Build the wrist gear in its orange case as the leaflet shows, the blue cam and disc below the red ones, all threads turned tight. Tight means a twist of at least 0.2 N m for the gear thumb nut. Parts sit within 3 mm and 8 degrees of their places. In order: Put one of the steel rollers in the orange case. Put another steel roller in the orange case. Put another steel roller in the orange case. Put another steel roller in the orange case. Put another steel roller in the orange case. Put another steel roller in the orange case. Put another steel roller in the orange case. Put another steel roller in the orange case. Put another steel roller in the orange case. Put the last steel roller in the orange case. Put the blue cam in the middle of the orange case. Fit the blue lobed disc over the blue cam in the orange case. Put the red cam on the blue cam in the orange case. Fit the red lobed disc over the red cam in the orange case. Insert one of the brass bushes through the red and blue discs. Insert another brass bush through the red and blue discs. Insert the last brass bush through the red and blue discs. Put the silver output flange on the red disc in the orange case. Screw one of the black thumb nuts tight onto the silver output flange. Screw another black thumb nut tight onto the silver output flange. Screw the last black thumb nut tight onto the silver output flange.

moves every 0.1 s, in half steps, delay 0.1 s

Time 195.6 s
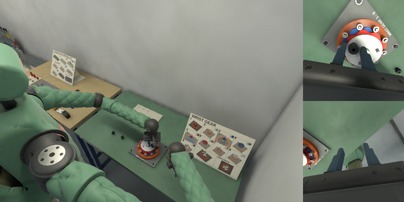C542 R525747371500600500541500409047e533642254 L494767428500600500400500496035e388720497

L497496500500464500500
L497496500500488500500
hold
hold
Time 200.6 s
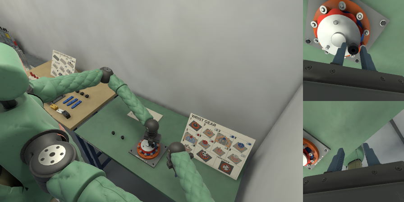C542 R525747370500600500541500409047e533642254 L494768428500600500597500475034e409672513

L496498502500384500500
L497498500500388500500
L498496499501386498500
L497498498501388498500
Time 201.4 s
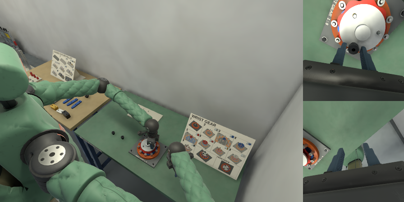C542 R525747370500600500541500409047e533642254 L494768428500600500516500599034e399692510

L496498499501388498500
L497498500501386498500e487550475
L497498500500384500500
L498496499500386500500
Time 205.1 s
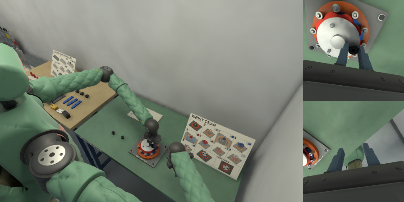C542 R525747370500600500541500409047e533642254 L494768428500600499581500442024e410670513

L499498502501616498500
L499498502501616498500
L499498502501614498500
L499498502501608498510
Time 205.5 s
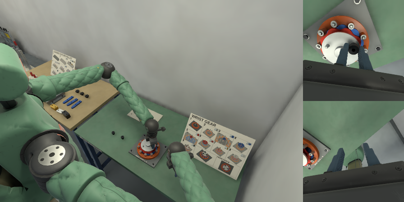C542 R525747371500600500541500409047e533642255 L494768428500600500511500401024e414662512

L499498502501574498500
L499498502501536498500
L497496500500512500500
L496496499500504500500
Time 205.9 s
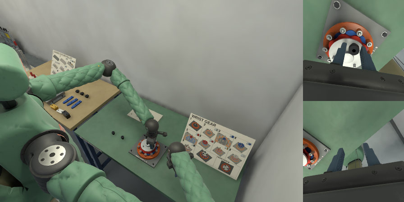C542 R525747371500600500541500409047e533642255 L494768429500600500466500406034e416657511

hold
hold
hold
hold
L497496500500454500500
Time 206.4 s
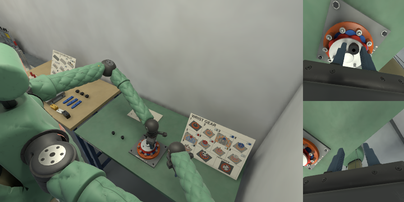C542 R525747371500600500541500409047e533642254 L494768428500600500465500406034e417657511

L497496500500408500500
L497498500500386500500
L497498500501384498500
L497498500501386498500e491538495
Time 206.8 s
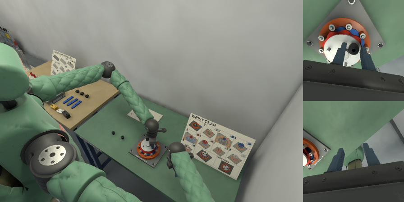C542 R525747371500600500541500409047e533642254 L494768428500600500517500401034e414661512

L496498499500384500500
L497498500500386500500
L497498500500386500500
L498498499501386498500
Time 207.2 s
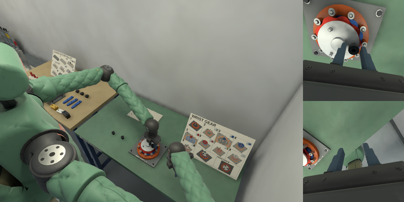C542 R525747371500600500541500409047e533642254 L494768429500600500584500446034e410669513

L496498499501386498500
L496498499501386498500
L497498500500384497500
L498498499500386497500
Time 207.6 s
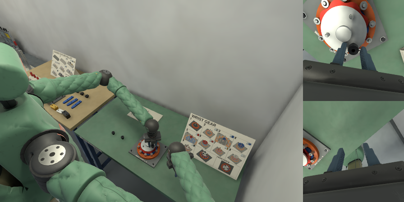C542 R525747371500600500541500409047e533642255 L494768429500600500597500526034e406678512

L496498499500388500500
L497496500500386500500e487548485
L497498500500386500500
L498498499501384498500
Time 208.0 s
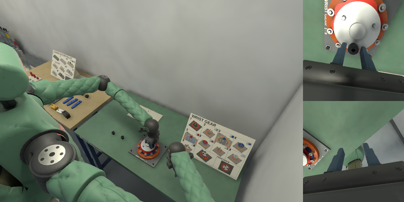C542 R525747371500600500541500409047e533642254 L494768429500600500547500588034e401689511

L497498498501384498500
L497496500501386498500
L497498500500386500500
L497498500500386500500
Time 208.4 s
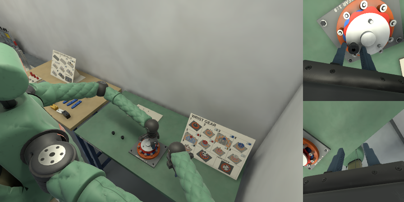C542 R525747371500600500541500409047e533642254 L494768428500600500465500594034e396700507

L497498500500388500500
L496498499501386498500
L497498498501386498500e487552465
L498498499500388500500
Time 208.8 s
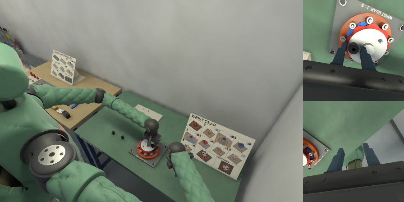C542 R525747371500600500541500409047e533642255 L494768429500600500407500537034e391712502

L497498500500392500466
L496498499500426500500
L498498499500462500500
hold
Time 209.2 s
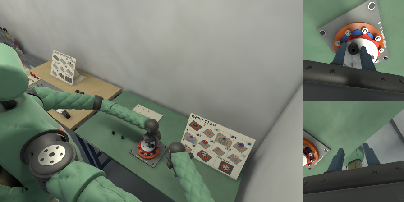C542 R525747371500600500541500409047e533642255 L494768428500600499405500467027e386722495

hold
hold
hold
hold
L497498500501546498500
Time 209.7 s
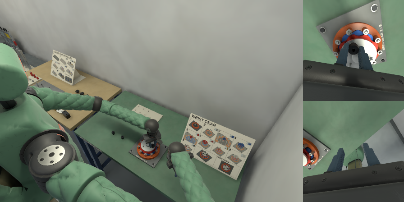C542 R525747371500600500541500409047e533642255 L494768428500600500407500462025e386723494

L497498500501592498500
L497498500500614500500
L497498500500618500500
L497498500501618498500
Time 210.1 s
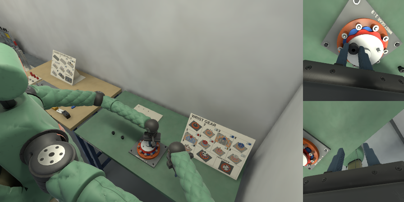C542 R525747371500600500541500409047e533642255 L494768428500600499403500523025e389715500

L497498500501618498500
L497498500501614498500
L497498500500616500500
L497498500500618500500
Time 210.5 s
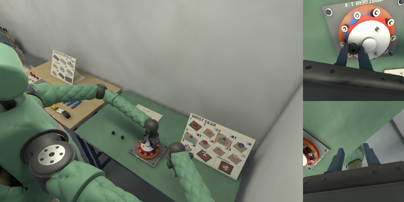C542 R525747371500600500541500409047e533642255 L494768428500600500452500588025e395703506

L497498500500614500500
L497498500501616498500
L497498500501614498500
L497498500500614500500
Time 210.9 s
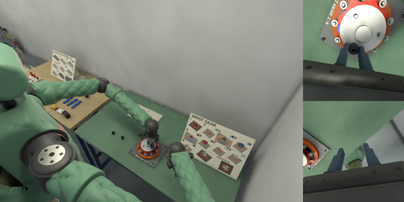C542 R525747371500600500541500409047e533642255 L494768428500600500533500594025e400692510

L497498500500612500500
L497498500500612500500
L497498500500614500500
L497498500501614498500
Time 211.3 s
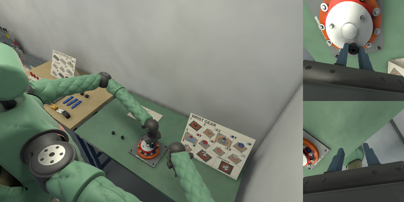C542 R525747371500600500541500409047e533642255 L494768428500600499592500539025e404681512

L497498500501614498500
L497498500501614498500e532454494
L499498502502614501500
L499498502502616501500
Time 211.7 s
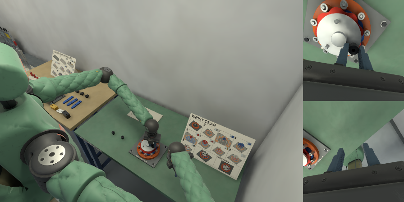C542 R525747371500600500541500409047e533642255 L494768428500600499591500458025e409672513

L499498502500614500500
L498498503501614498500
L498498503501612498500
L498498503500616500500
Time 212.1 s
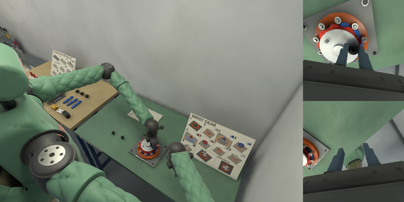C542 R525747370500600500541500409047e533642255 L494768428500600500531500405025e414663512

L499498502500606500510
L499498502501574498500
L499498502501536498500
L497496500500514500500
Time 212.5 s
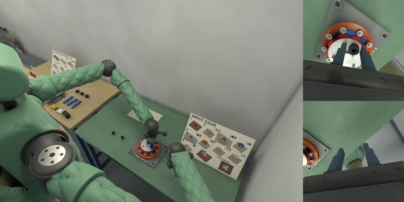C542 R525747371500600500541500409047e533642255 L494769428500600500468500405035e417657511

hold
L496496499
hold
hold
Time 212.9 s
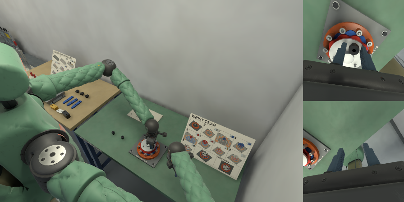C542 R525747371500600500541500409047e533642254 L494768428500600500465500406035e417656511

hold
L497496500500454500500
L497496500500408500500
L497498500501388498500
L496498499501386498500
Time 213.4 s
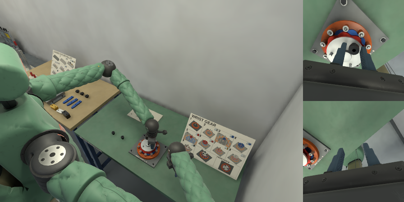C542 R525747371500600500541500409047e533642254 L494768429500600500496500400035e415659512

L496496499500388500500e491538495
L496498499500384500500
L498498499500386500500
L497500500500386500500
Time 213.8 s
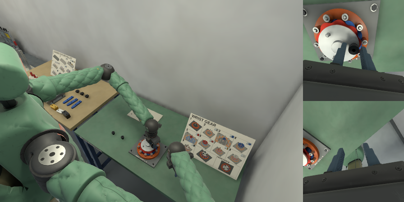C542 R525747371500600500541500409047e533642255 L494768429500600500571500430035e412666513

L497498500501384498500
L497498500501384498500
L497498498500384497500
L497496500500386497500
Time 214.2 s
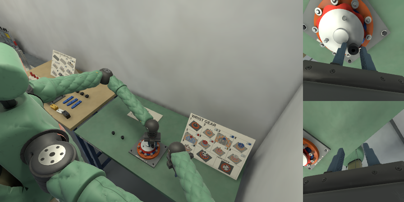C542 R525747371500600500541500409047e533642255 L494768428500600500600500505035e407675512

L497498500500386500500
L498498499500386500500
L498498499501388498500e488546486
L496498499501386498500
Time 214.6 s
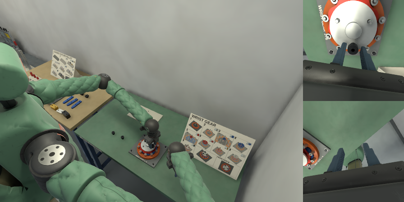C542 R525747371500600500541500409047e533642255 L494768429500600500564500577035e403686511

L496498499500384500500
L497496500500386500500
L497498500501386498500
L497498500501388498500
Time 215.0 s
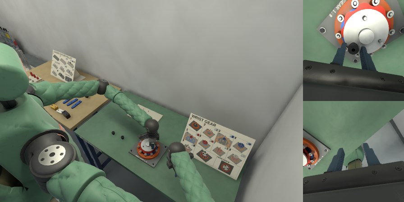C542 R525747371500600500541500409047e533642254 L494768428500600500486500599035e398696509

L497498500500388500500
L498498499500384500500
L497498498500386500500
L496498499501386498500
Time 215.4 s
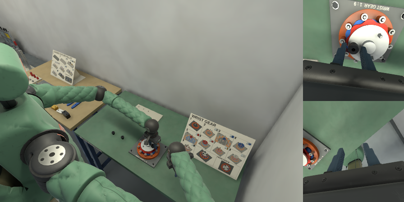C542 R525747371500600500541500409047e533642254 L494768429500600500417500556035e393708504

L497498500501388498500
L497498500500392500466e489550459
L497498500500426500500
L498498499500464500500
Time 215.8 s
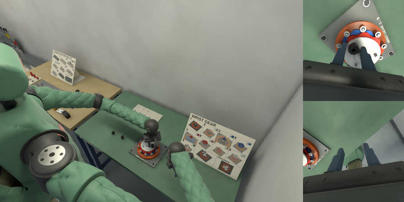C542 R525747371500600500541500409047e533642255 L494768429500600500402500478035e387720497

L498498499
hold
hold
hold
hold
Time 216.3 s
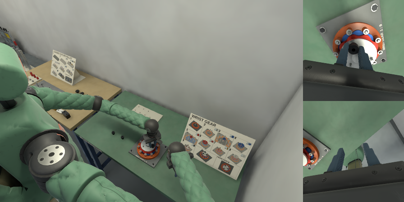C542 R525747371500600500541500409047e533642255 L494768429500600500407500463024e386722495

L498498499501546498500
L498498499501592498500
L498498499500612500500
L498498499500616500500
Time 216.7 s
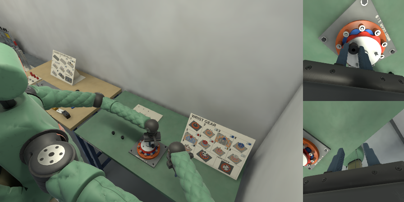C542 R525747371500600500541500409047e533642255 L494768429500600500400500503025e388718498

L497498500500618500500
L497498500501616498500
L497498500501614498500
L497498500500614500500
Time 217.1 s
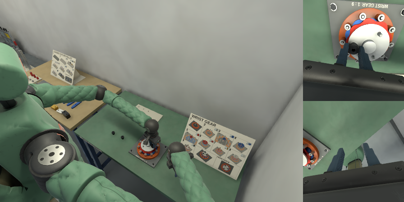C542 R525747371500600500541500409047e533642255 L494768428500600500436500577025e394705505

L497498500500616500500
L497498500500612500500
L497498500500614500500
L497498500501614498500
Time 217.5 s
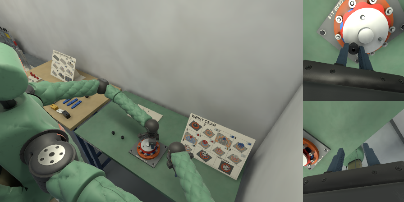C542 R525747371500600500541500409047e533642255 L494768428500600500513500599024e399694509

L497498500501616498500
L496498502500616500500
L496498502500614500500
L496498502500614500500e533450500
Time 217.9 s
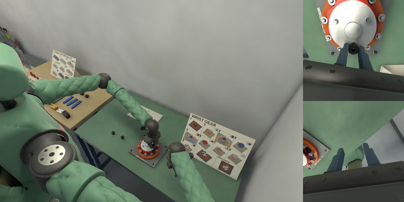C542 R525747370500600500541500409047e533642255 L494768428500600499582500557024e404683512

L496498502503616500500
L498498503503616500500
L498498503500612500500
L498498503500616500500
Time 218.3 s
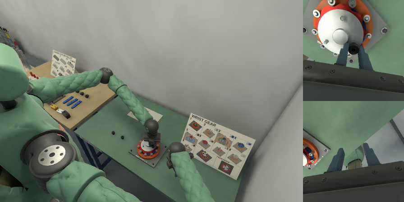C542 R525747371500600500541500409047e533642255 L494768428500600500597500477024e409673513

L498498503500614500500
L498498503503614500500
L499498502503616500500
L499496502500610500500
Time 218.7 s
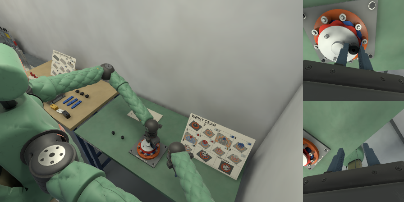C542 R525747371500600500541500409047e533642255 L494768428500600500550500413025e413664512

L497496500500462500500
hold
hold
hold
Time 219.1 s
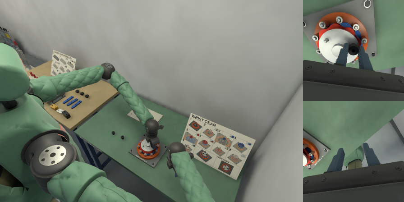C542 R525747371500600500541500409047e533642255 L494769428500600500553500415025e413663512

hold
L496496499500498500510
L494494498
L494478501
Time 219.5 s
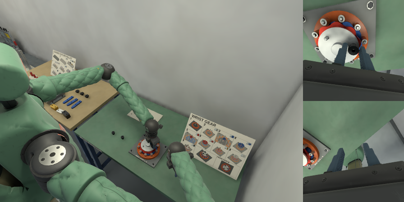C542 R525747371500600500541500409047e533642254 L494769428500600500555500416035e413664512

L492462504500498500500
L468460516500490500500
L440468529500480500505
L424482540500472500500
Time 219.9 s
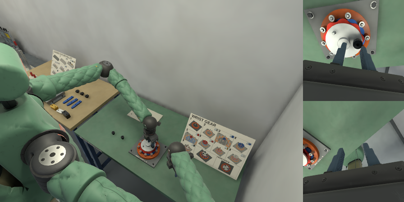C542 R525747371500600500541500409047e533642255 L490762430500600500559500419040e410661515

L420494542500466500500
L420502539500464500500
L421502540500464500500
L421502540499464502500
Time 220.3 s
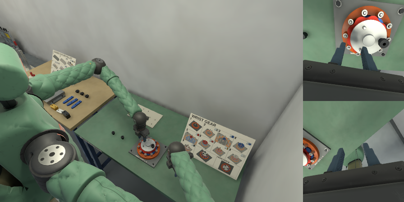C542 R525747371500600500541500409047e533642254 L474761439501600500577499436040e396661525

L420502542499462502500e427504532
L421502540500464500500
L421502540500464500500
L420502539500464500500
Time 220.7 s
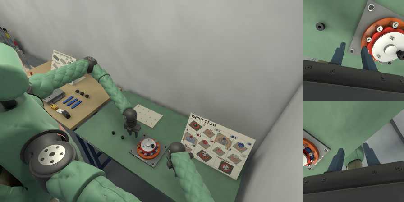C542 R525747371500600500541500409047e533642254 L457762448500600499591499458040e378661533

L420504542500464500500
L421508540500464500500
L425514538502464501500
L437530532502466501500
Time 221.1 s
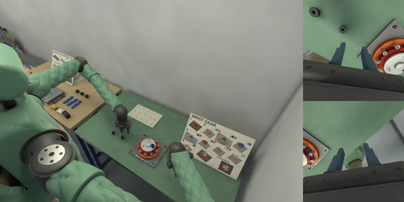C542 R525747371500600500541500409047e533642254 L441764456501600500599499484040e358663538

L452548523500470500500e454526500
L473550512500480500500
L489538504
L497520500
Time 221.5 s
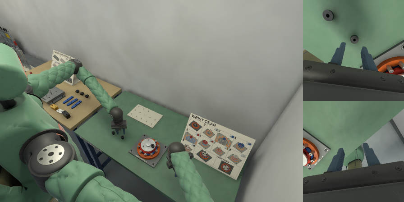C542 R525747371500600500541500409047e532642254 L433773460500600500600500502040e347668539

hold
hold
hold
L497532500500502500500
L500562500
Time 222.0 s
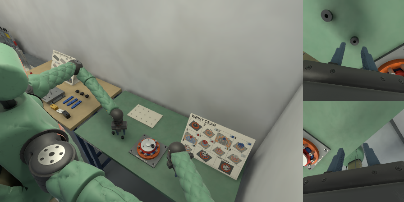C542 R525747371500600500541500409047e533642254 L433775461500600500600500502040e347670538

L500560500
L499532502
hold
L496500499
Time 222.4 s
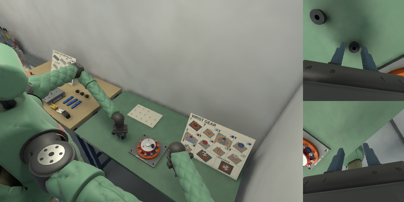C542 R525747371500600500541500409047e533642254 L433785461500600500600500501040e349676536

hold
L497498500500500500460
hold
hold
